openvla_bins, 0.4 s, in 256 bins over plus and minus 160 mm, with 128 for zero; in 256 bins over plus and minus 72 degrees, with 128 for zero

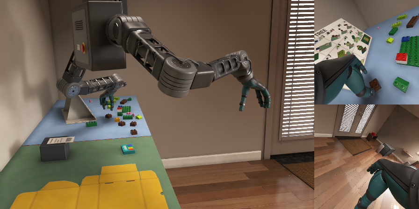R 394 8 1258, 3 97 23, 89 -13 43, 96, tips 15 -12 123, 21 106 124, 4 106 125, -13 107 122. L -329 24 2026, 2 97 25, 82 12 -56, 32, tips 15 -15 125, 15 -78 126, 6 -44 74, -10 -40 66. Base. Camera 1334, -3 -97 -23

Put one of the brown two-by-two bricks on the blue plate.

128 128 128 128 128 128 255 128 128 128 128 128 128 128 128 128 128 128 128 128 133 129 128 127 128 83 128 130 128 128 125 128 128 128 128 128 128 128 128 128 128
